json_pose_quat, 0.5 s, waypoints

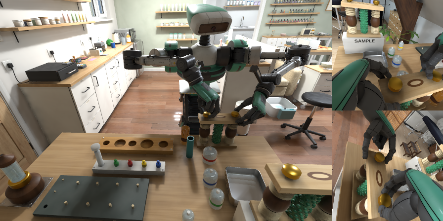R 533 -52 173, 0 -3 -100, 54 84 -2, 22, tips 15 27 124, 24 64 125, 7 64 125, -9 40 58, -21 40 53. L 534 76 152, 0 -71 -71, -100 1 -1, 52, tips 16 -12 125, 24 -80 125, 6 -79 125, -10 -43 56, -22 -42 51. Base. Camera 1111 -194 530, -86 -4 -51, -3 100 -2
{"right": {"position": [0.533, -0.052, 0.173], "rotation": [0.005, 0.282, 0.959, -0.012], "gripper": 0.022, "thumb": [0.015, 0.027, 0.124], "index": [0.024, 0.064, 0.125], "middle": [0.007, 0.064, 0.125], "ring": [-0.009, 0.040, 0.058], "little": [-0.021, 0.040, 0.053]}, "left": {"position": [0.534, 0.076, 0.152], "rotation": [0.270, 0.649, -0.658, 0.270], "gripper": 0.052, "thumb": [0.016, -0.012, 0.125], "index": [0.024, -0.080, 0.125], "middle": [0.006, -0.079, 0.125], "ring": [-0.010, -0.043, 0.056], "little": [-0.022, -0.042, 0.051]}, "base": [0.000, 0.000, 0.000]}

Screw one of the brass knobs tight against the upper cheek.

{"right": {"position": [0.536, -0.050, 0.173], "rotation": [0.003, 0.729, 0.684, -0.003], "gripper": 0.007, "thumb": [0.017, 0.049, 0.117], "index": [0.022, 0.051, 0.121], "middle": [0.005, 0.052, 0.120], "ring": [-0.010, 0.041, 0.057], "little": [-0.021, 0.041, 0.052]}, "left": {"rotation": [0.270, 0.648, -0.659, 0.270], "gripper": 0.037, "thumb": [0.017, -0.042, 0.119], "index": [0.023, -0.064, 0.122], "middle": [0.005, -0.065, 0.122], "ring": [-0.010, -0.044, 0.056]}}
